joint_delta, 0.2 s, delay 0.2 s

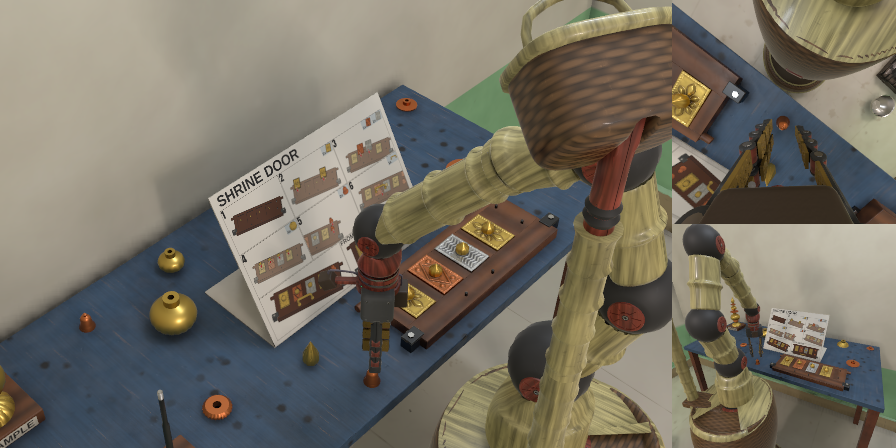R joints -3 -23 32 130 1 42 154, 318 18 80, -1 1 -100, -47 88 1, 36. Torso joints 89. Base. Camera -198 1003 1422, 38 -62 -69, -85 -52 1

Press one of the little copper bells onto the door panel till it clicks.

R503507508498500487497500 B500500500
